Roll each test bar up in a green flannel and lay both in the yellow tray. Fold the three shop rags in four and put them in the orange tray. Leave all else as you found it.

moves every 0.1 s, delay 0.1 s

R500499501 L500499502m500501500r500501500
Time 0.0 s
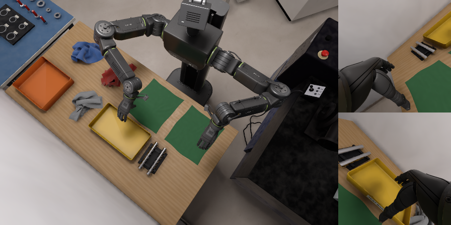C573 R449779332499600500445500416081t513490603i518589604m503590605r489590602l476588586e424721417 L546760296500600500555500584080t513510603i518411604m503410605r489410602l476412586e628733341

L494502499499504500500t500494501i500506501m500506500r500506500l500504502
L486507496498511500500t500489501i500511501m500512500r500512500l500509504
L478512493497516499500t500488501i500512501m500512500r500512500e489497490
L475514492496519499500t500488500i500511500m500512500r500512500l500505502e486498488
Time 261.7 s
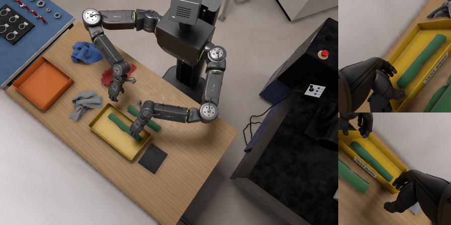C573 R430794362500600500442500419046t513510604i518569605m504569605r490569602l477571592e404732444 L461796313502600497575500567044t513489604i518432605m503432605r489432602l477430592e554753325

R510501499 L559488485502494501500
R512501497 L558488485502494501500
R519503488e507496475 L557491486
R529507479e513494460 L556496489
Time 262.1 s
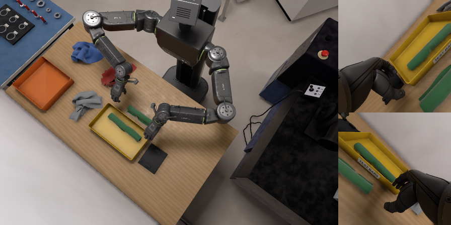C573 R434795361500600500442500419046t513510604i518569605m504569605r490569602l477571592e405732439 L483791308500600499569501572044t513489604i518432605m503432605r489432602l477430592e578749325

R536509472e521489449 L556499490
R539511469e525491447 L555500490
R540510469e527496449 L555500490
R540510469e530497451 L554500491500500500500
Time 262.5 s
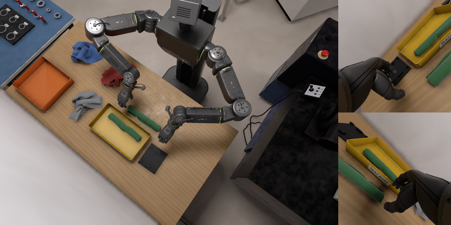C573 R446798351500600501442501419046t513510604i518569605m504569605r490569602l477571592e413728422 L502791304500600500568500573044t513489604i518432605m503432605r489432602l477430592e596749330

R539510470499500500500e534494454 L554499492
R538510471 L551499492
R531511475 L536499495
R523512481
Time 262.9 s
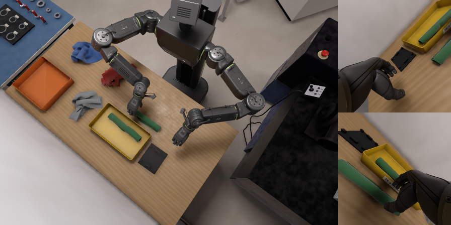C573 R460802340500600501442500419046t513510604i518569605m504569605r490569602l477571592e424728407 L521791300499600499569501573044t513489604i518432605m503432605r489432602l477430592e611749338

R517513485
R514513487
R510509491
hold
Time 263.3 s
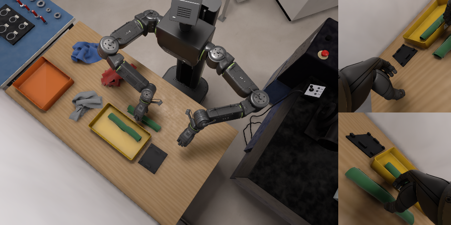C573 R466807335500600501442500419046t513510604i518569605m504569605r490569602l477571592e429731401 L523791300500600500569500573044t513489604i518432605m503432605r489432602l477430592e612749339

hold
L500499502
hold
hold
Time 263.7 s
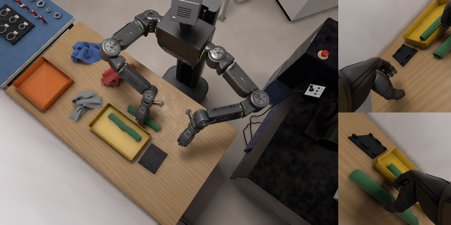C573 R467807334500600500442500419046t513510604i518569605m504569605r490569602l477571592e430732401 L523791300500600500569500573044t513489604i518432605m503432605r489432602l477430592e612749339

hold
hold
L499500501
L498500501
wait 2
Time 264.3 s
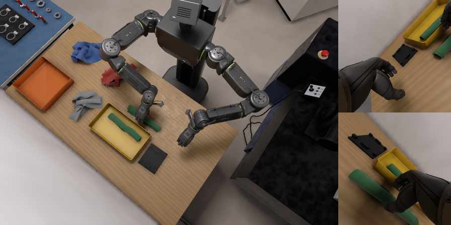C573 R467807334500600500442500419046t513510604i518569605m504569605r490569602l477571592e430732401 L523791300500600500569500573044t513489604i518432605m503432605r489432602l477430592e612749339

hold
R501506502499500501500t500502500i500498500m500498500r500498500l500498500 L500499502
R501512502498500501500t500505500m500499500
R501517502498500501500t500502500m500498500
R501518502498500501500
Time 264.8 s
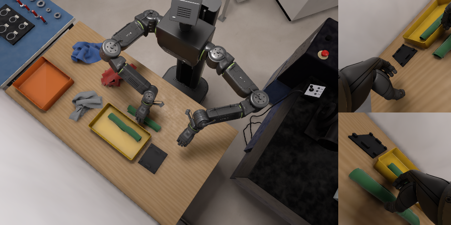C573 R467810334499600499442498419042t513513604i518567605m504568605r490568602l477569592e430734400 L523791300500600500569500573044t513489604i518432605m503432605r489432602l477430592e611749339

R501518502497500502500t500499500
R500517502
R500512502
R500506501
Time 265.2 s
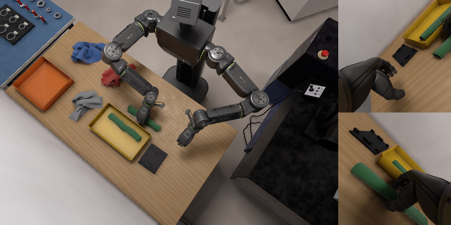C573 R467816334497600496442495419041t513513604i518567605m504567605r490568602l477569592e431738398 L523791300500600500569500573044t513489604i518432605m503432605r489432602l477430592e611749339

hold
hold
hold
Rt500502500i500497500m500497500r500497500l500497500
Rt500505500i500495500m500495500r500495500l500495500
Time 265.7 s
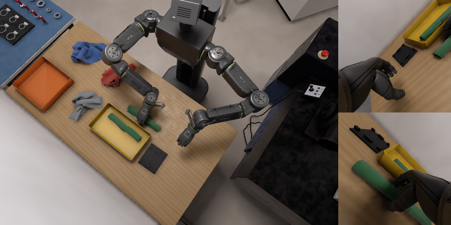C573 R467817334497600496442495419041t513512604i518567605m504567605r490567602l477569592e431738398 L523791300500600500569500573044t513489604i518432605m503432605r489432602l477430592e611749339

Ri500495500m500495500l500495500
Rt500504500i500495500m500495500r500495500l500495500
Rt500504500i500495500m500495500r500495500l500494500
Rt500504500i500495500m500495500r500495500l500495500
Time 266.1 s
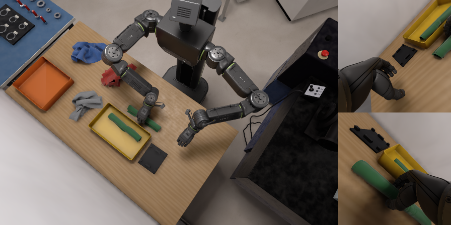C573 R467817334497600496442495419031t513517604i518561605m504561605r490561602l476562592e431738398 L523791300500600500569500573044t513489604i518432605m503432605r489432602l477430592e611749339

Rt500504500i500495500m500495500r500495500l500495500
Rt500504500i500494500m500494500r500495500l500495500
Rt500505500i500494500m500494500r500495500l500495500
Rt500502499i500493499m500493499r500495500l501495500
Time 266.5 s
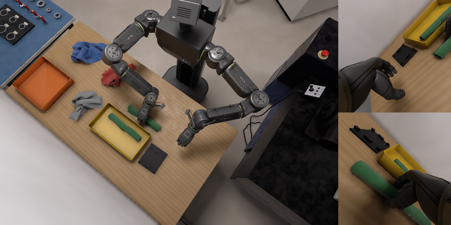C573 R467817334497600496442495419026t513518605i518556606m504556606r490557602l476555592e431738398 L523791300500600500569500573044t513489604i518432605m503432605r489432602l477430592e611749339

Ri500492499m500493499r500494500l501495500
Rt500503499i500492499m500492499r500494500l500495500
Rt500503500m500493499r500494500l500495500
Ri500498499m500492499r500493499l500495500
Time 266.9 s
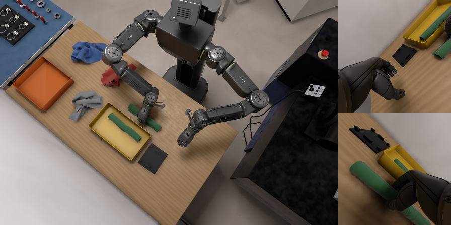C573 R467817334497600496442495419026t513513605i518552606m503552607r489552603l476549592e431738398 L523791300500600500569500573044t513489604i518432605m503432605r489432602l477430592e611749339

Rt500512498i500493498m500495498r500492499
Rt501529493i499486495m500492496l500497500
Rt503542484i499479491m501489494r501493497
Rt504545481i498478490m501488494r502491496
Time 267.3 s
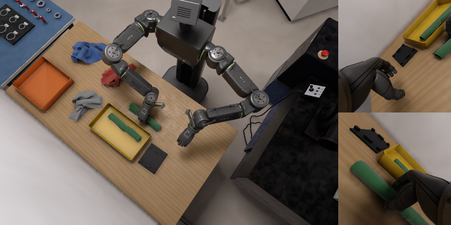C573 R467817334497600496442495419024t514513605i517550606m503550606r489549603l476546592e431738398 L523791300500600500569500573044t513489604i518432605m503432605r489432602l477430592e611749339

Rt504545481i500477490
Rt503545480i500476489m500486493r501493497l501498500
Ri498475489l501497500
Rt503546479i498474488m501485493
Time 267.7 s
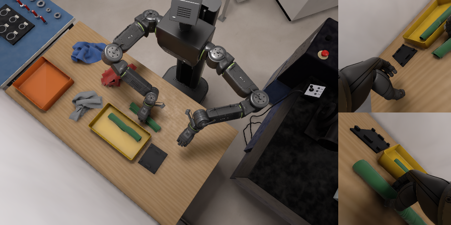C573 R467817334497600496442495419023t515514605i518551606m502550606r489548603l476545592e431738398 L523791300500600500569500573044t513489604i518432605m503432605r489432602l477430592e611749339

Rl500497499
Rt503547479i497473488m501484493l500497499
Ri497474488
R500500501i497474488
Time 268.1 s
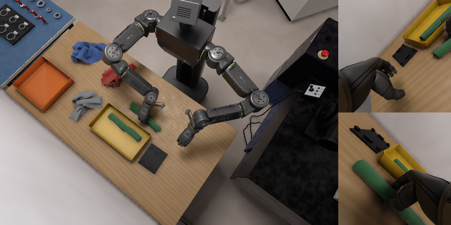C573 R467817334497600496442495419023t516513605i519550607m508548606r489547602l476543592e431738398 L523791300500600500569500573044t513489604i518432605m503432605r489432602l477430592e611749339

R500495502i497473487l501497500
R501488502
R501481503
R501476503t501549479m496484493
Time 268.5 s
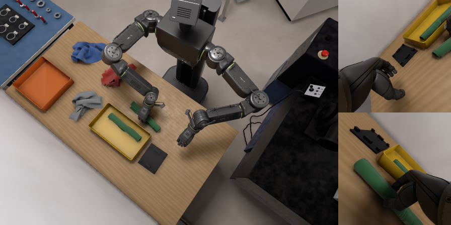C573 R468816334497600496442495419023t517513605i518550607m508548606r489546602l477541592e431737398 L523791300500600500569500573044t513489604i518432605m503432605r489432602l477430592e611749339

R500469503500499500500
R500466501501498500500t501549478
R499463500502497499500i497472487
R499464500502496498500
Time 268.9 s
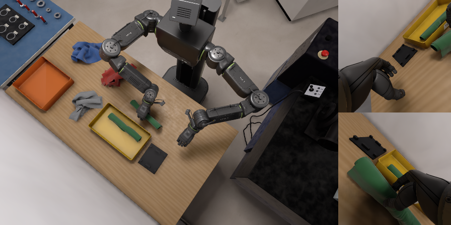C573 R468806334497600497443496418023t517513605i518550607m508548607r489546602l477540592e430732400 L523791300500600500569500573044t513489604i518432605m503432605r489432602l477430592e612749339

R499464500502496498500
R498464500502496498500t502550478m496483492
R490471495502496499500i496471486
R478482488502496499500
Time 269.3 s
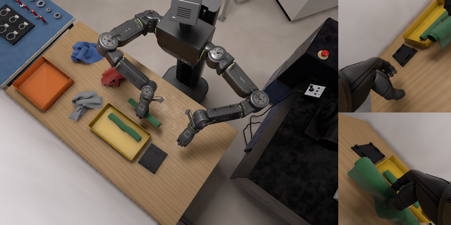C573 R467794334500600499447499415023t517514605i519550607m506548608r489546602l477540592e428725404 L523791300500600500569500573044t513489604i518432605m503432605r489432602l477430592e612749339

R468491481501496500500i496469486m499482491
R463495479500497500500t501550477e493505505
R462495479e494506503
R463495479499498500500t502551477i496469485m501481490e495507502
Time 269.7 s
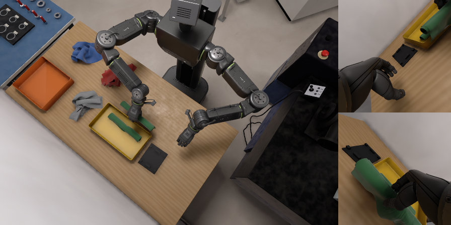C573 R457792327500600500451500413023t516513605i519551608m504548608r489546602l477540592e425725407 L523791300500600500569500573044t513489604i518432605m503432605r489432602l477430592e611749339

R463495479499497500500e496509500
R463496479i496469485e497510499
R464499479500497500500e499512496
R467502479i497469485e502513493
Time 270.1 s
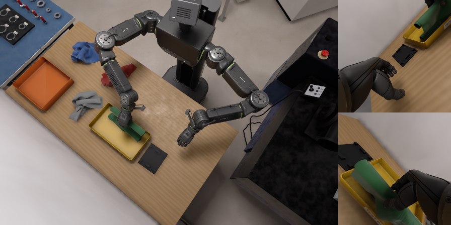C573 R442791318500600500454500411023t516512606i518550607m502547608r489545602l477540592e423729407 L523791300500600500569500573044t513489604i518432605m503432605r489432602l477430592e612749339

R471505479500498501500
R473505479t503553476
R473506480499499501500
R472506480499499500500
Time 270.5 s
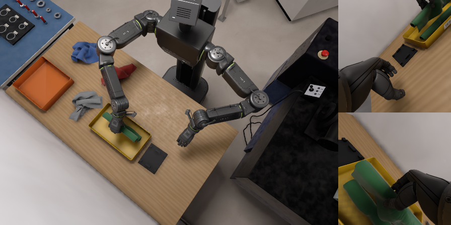C573 R433793311500600501455501411023t516513606i518550607m502547608r489545602l477540592e424733405 L523791300500600500569500573044t513489604i518432605m503432605r489432602l477430592e612749339

R472506480499498500500
R473506480
R480504485
R489501492
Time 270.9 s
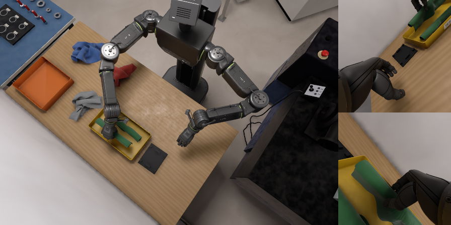C573 R423797303500600501457501410023t516513606i518550607m502547608r489545602l477540592e429741399 L523791300500600500569500573044t513489604i518432605m503432605r489432602l477430592e612749339

hold
hold
hold
hold
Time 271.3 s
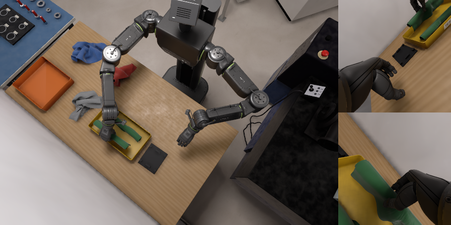C573 R422797302500600500457500410023t516513606i518550607m502547608r489545602l477540592e429742398 L523791300500600500569500573044t513489604i518432605m503432605r489432602l477430592e612749339

hold
hold
R501497503
R501496503
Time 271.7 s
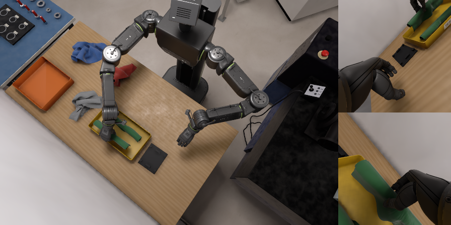C573 R422797302500600500457500410023t516513606i518550607m502547608r489545602l477540592e429742398 L523791300500600500569500573044t513489604i518432605m503432605r489432602l477430592e612749339

hold
hold
hold
hold
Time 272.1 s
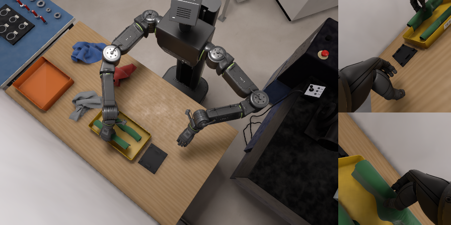C573 R422797302500600500457500410023t516513606i518550607m502547608r489545602l477540592e429742399 L523791300500600500569500573044t513489604i518432605m503432605r489432602l477430592e612749339

hold
hold
R502507496
R503516490
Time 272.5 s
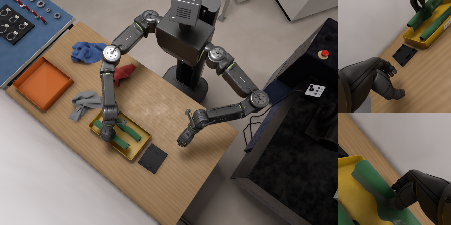C573 R422798301500600500457500410023t516513606i518550607m502547608r489545602l477540592e430742398 L523791300500600500569500573044t513489604i518432605m503432605r489432602l477430592e612749339

R505523491
R507524497
R508522505
R509519511
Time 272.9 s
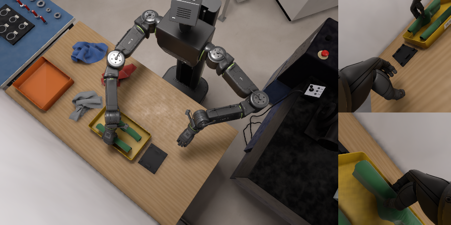C573 R424807299500600500457500410023t516513606i518550607m502547608r489545602l477540592e434748395 L523791300500600500569500573044t513489604i518432605m503432605r489432602l477430592e612749339

R509514515
R510512515
R508509513
R506506511
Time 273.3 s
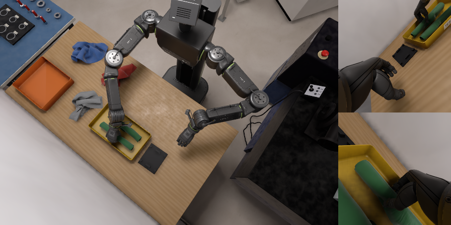C573 R427812302500600500457500410023t516513606i518550607m502547608r489545602l477540592e431748397 L523791300500600500569500573044t513489604i518432605m503432605r489432602l477430592e612749339

R503502508
R502499505
hold
hold
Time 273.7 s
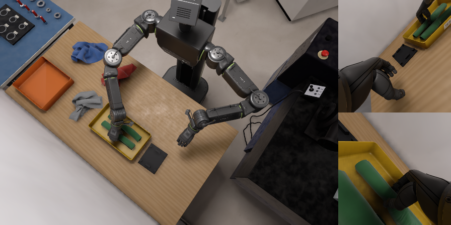C573 R428814304500600500457500410023t516513606i518550607m502547608r489545602l477540592e429748398 L523791300500600500569500573044t513489604i518432605m503432605r489432602l477430592e612749339

hold
hold
R501499503
R501500504
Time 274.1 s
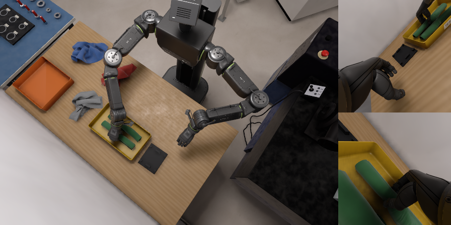C573 R428814304500600500457500410023t516513606i518550607m502547608r489545602l477540592e429748398 L523791300500600500569500573044t513489604i518432605m503432605r489432602l477430592e612749339

hold
hold
hold
hold
R500499502t502549479i498473488m503485492r501497499l499501500
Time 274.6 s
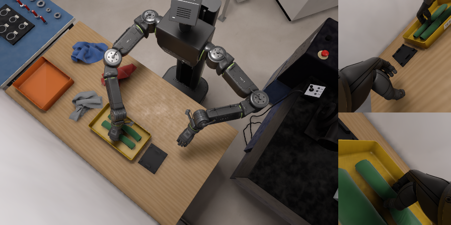C573 R428815305500600500457500410023t516513606i518550607m502547608r489545602l477540592e429748398 L523791300500600500569500573044t513489604i518432605m503432605r489432602l477430592e612749339

Rt500535489i499485494m501496495r500506500l497509502
Rt498511498i500507500m501512499r499514501l497520502
Rt497499499i500517498m501520499r499521501l500525500
Rt498495499i501516497m502517498r500516500
